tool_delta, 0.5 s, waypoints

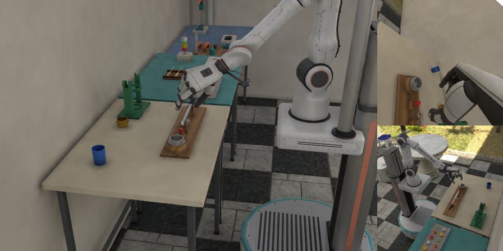R -12 693 1550, -42 86 29, -79 -18 -59, 48, tips 22 19 177, 22 114 178, 9 62 105, -14 57 94, -30 55 85. Camera 875, -1 45 89, 100 1 0

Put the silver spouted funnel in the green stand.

R572538526476490438501t500500500i500500500m500500499r500500500l500500500
